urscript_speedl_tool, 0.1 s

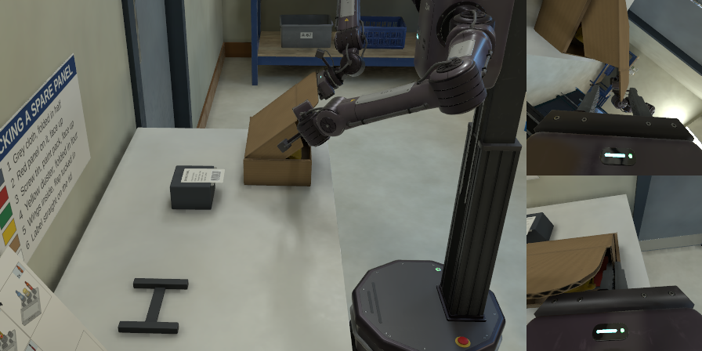R 108 766 1820, -80 60 4, 6 2 100, 2. L 119 687 1507, 0 31 95, -51 -82 27, 54. Base. Camera 1714, 0 50 87, 100 0 0

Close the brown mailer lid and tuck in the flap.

speedl(in_tool([0.000, 0.000, 0.000, 0.00, 0.00, 0.00]), a=5) # right
rq_move(255) # right
speedl(in_tool([-0.020, 0.014, 0.029, -0.64, -0.55, -0.18]), a=5) # left
rq_move(130) # left
set_base([0.000, 0.000, 0.00])
